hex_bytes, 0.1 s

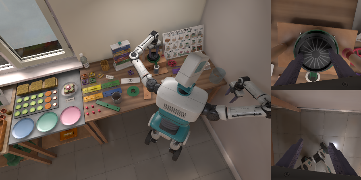R 751 1262 703, 0 100 0, 18 0 -98, 70. L 123 1230 1228, 0 100 0, 87 0 49, 71. Base. Camera 1391, -5 84 54, 100 5 0

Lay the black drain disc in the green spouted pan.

8008008008008008007458008008188008008006C9800800800
